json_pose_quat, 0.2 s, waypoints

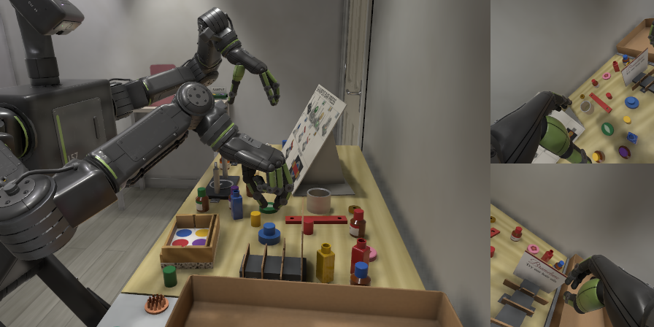R 577 -111 1011, 15 0 -99, 99 7 15, 10, tips 15 34 124, 24 60 125, 6 60 126, -10 40 66, -21 39 60. L 454 240 1133, 0 0 -100, -100 0 0, 96, tips 15 12 123, 21 -106 124, 4 -106 125, -13 -107 122, -28 -104 102. Base. Camera 711 -730 1306, -26 91 -33, 96 27 -3
{"right": {"position": [0.577, -0.111, 1.011], "rotation": [0.054, 0.678, 0.731, 0.053], "gripper": 0.010, "thumb": [0.015, 0.034, 0.124], "index": [0.024, 0.060, 0.125], "middle": [0.006, 0.060, 0.126], "ring": [-0.010, 0.040, 0.066], "little": [-0.021, 0.039, 0.060]}, "left": {"position": [0.454, 0.240, 1.133], "rotation": [0.001, 0.707, -0.707, 0.000], "gripper": 0.096, "thumb": [0.015, 0.012, 0.123], "index": [0.021, -0.106, 0.124], "middle": [0.004, -0.106, 0.125], "ring": [-0.013, -0.107, 0.122], "little": [-0.028, -0.104, 0.102]}, "base": [0.000, 0.000, 0.000]}

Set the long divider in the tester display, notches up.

{"right": {"position": [0.578, -0.100, 0.999], "rotation": [0.059, 0.675, 0.733, 0.065], "thumb": [0.015, 0.034, 0.125]}}
